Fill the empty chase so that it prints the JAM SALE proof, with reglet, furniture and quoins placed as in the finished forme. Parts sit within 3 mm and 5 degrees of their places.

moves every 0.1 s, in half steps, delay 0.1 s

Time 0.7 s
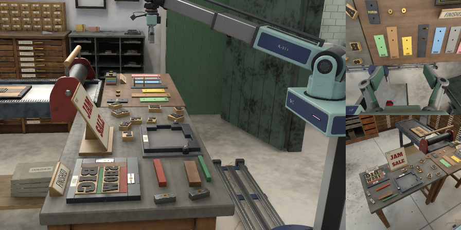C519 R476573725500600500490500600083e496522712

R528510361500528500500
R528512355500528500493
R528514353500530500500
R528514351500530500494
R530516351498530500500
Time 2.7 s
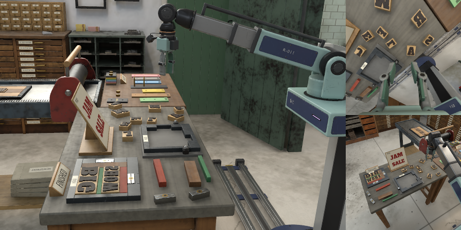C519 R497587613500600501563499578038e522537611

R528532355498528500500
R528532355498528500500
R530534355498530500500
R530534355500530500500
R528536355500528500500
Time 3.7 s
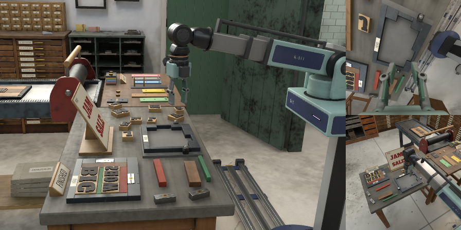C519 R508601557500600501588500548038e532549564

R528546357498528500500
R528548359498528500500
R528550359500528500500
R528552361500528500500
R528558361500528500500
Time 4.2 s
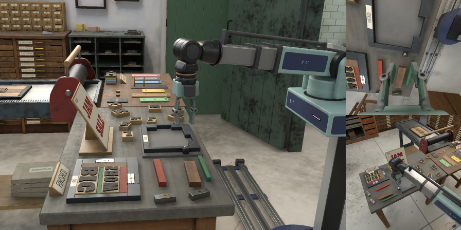C519 R514610529500600500595500530038e536556540

R528560363498528500500
R525562377498526502500
R522556395498522500500
R516548421498516500500
R511538447498510500500
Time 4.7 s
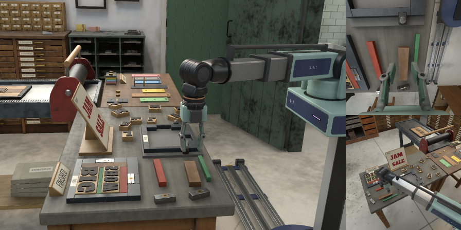C519 R519622503500600501599500513038e539566518

R508528468
R505520486
R502510494
R500506498
hold
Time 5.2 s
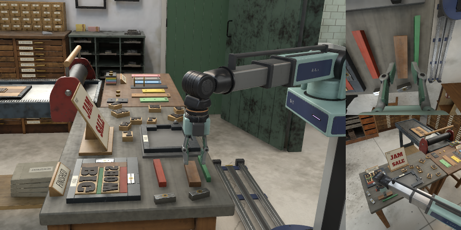C519 R520627496500600500600500508038e540571512

hold
hold
R496514502
R492530502
R492544502
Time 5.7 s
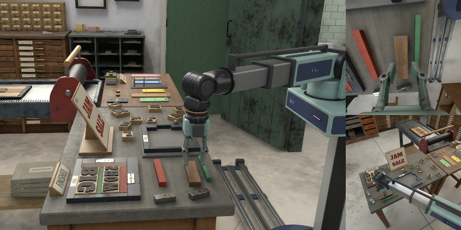C519 R520628496500600500600500508038e540571512

R494548500
R498538500
R498524500
hold
hold
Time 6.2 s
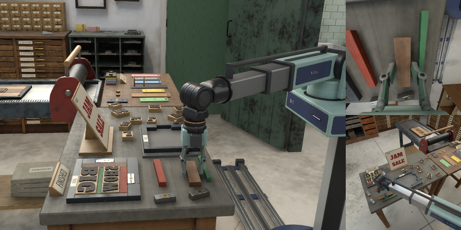C519 R519636496500600500600500508038e539578512

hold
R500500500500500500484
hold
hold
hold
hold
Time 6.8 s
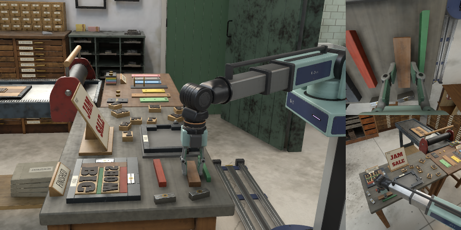C519 R519636497500600500600500508033e539578512

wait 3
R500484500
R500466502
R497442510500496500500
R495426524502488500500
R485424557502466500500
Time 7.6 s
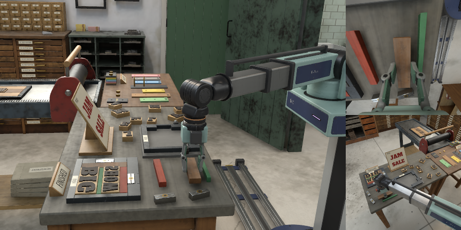C519 R519632497500600500600500509034e539575512

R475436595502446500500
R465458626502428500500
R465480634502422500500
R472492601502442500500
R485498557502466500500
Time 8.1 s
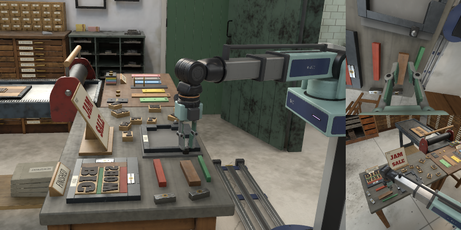C519 R514621514500600501591500542022e536565527

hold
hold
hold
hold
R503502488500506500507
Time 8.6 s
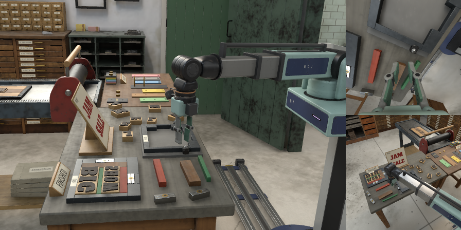C519 R512621521499600501584500555022e534565533

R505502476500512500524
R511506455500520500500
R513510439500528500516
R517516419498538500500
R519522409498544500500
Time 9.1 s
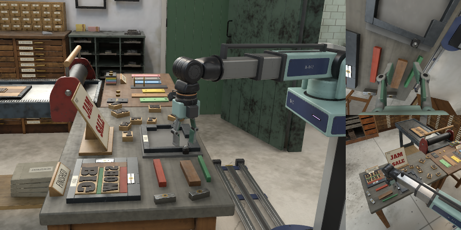C519 R514621516499600501588500547048e535566528

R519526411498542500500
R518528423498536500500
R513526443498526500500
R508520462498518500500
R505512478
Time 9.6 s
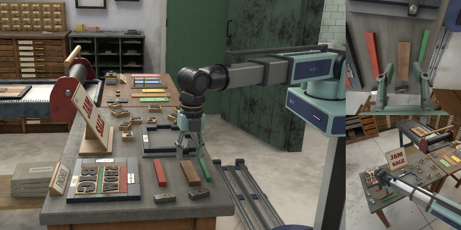C519 R517626500500600501597500523048e537570515

hold
hold
hold
hold
R500516502500502500500
R500530502
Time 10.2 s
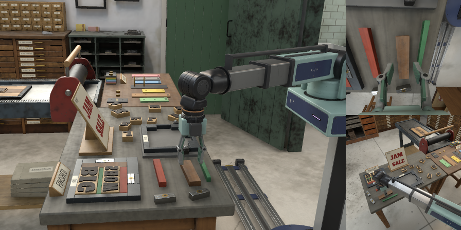C519 R518628497500600500598500519048e538571513

R500544502
R500548500
R500538500
hold
R500512500
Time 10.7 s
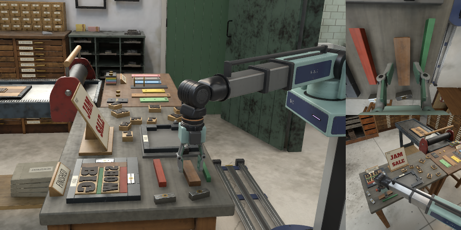C519 R518635498500600500598500518048e538577513

R500504500
hold
R500500500500500500474
hold
hold
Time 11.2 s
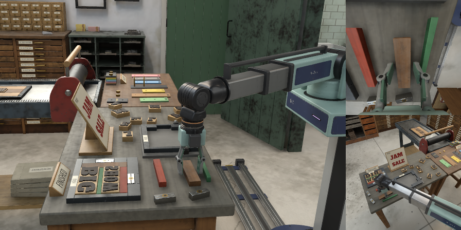C519 R518636498500600500598500518047e538578513

hold
hold
hold
R500484500
R500468502
R498442508500496500500
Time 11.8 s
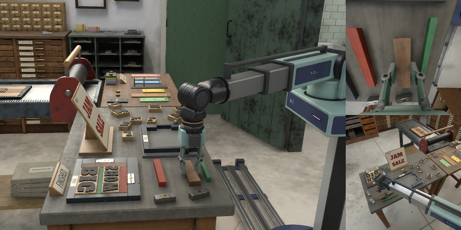C519 R518636498500600500598500518033e538578513

R495426522502488500500
R485424557502468500500
R475436595502448500500
R467458624502432500500
R464478640504424500500
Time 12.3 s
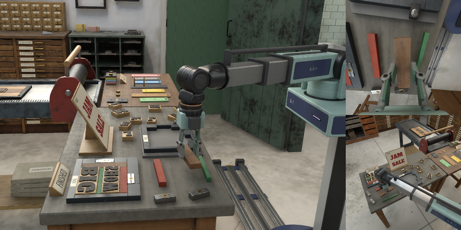C519 R516623504500600501595500531033e536567518

R464490644504422502500
R462496646504420502500
R462498648504418502500
R462500648504418502500
R462500648502418502500
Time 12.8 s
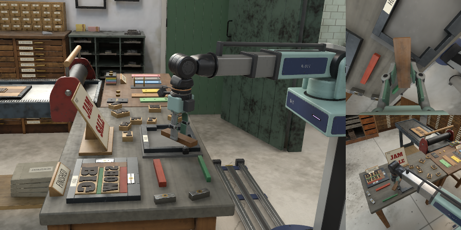C519 R508621532498600502567500574033e532565542

R462500648502418504500
R462504648502418504500
R464508644502420504500
R467514628502428504500
R472518607502440502500
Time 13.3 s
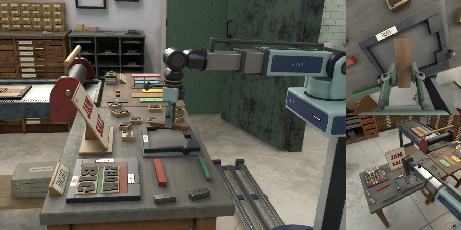C519 R501621561495600500519500598033e528565567

R480520577502456502500
R487520549502472502500
R495516526502484502500
R497512512
R500508504
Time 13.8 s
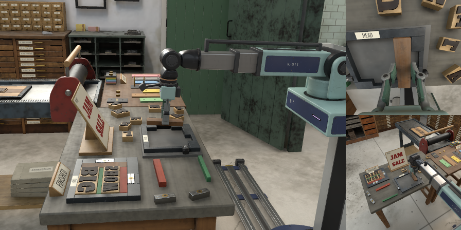C519 R497625576494600500489500599033e525569581

hold
hold
hold
R500514500
R500526500
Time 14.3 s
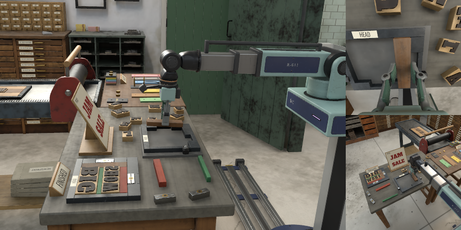C519 R497626577494600500488499599033e525569581

R502528500
R504520500498500498500
R504516500500500492500
R500518502501500488500
R498520504501500488500
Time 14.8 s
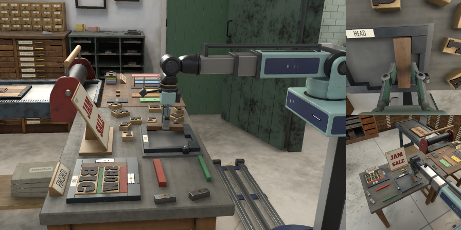C519 R497630577495600500488500599033e525573581

R498520508
R498514508
R498510504
hold
hold
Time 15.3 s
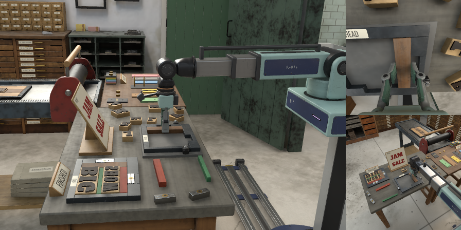C519 R497633578500600500488500599033e522576582

hold
hold
R500502502500500500510
R500502502500500500507
hold
R500500500
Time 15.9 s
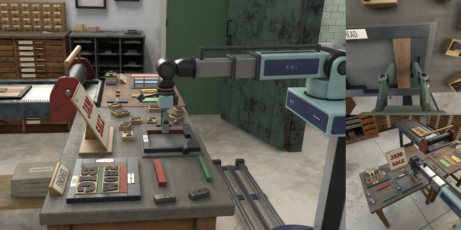C519 R497634578500600500488500599043e522576582

hold
hold
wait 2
R500486500
R500470496500498500500
R501450482500490500500
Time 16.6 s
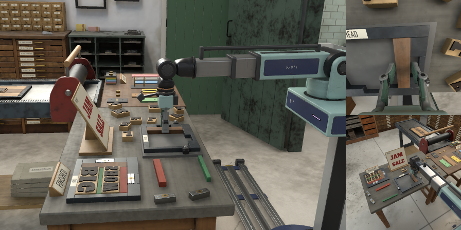C519 R497633578500600500488500599040e522576582

R500440462500478500497
R498444426500458500500
R496458394500440500496
R495474370500426500500
R496488360500420500500
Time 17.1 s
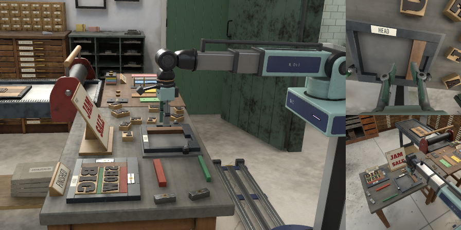C519 R496623566500600500465500594036e521568574

R496496356500418500500
R496500354500418500500
R496500354500418500500
R496500354500418500500
R496502354500416500500
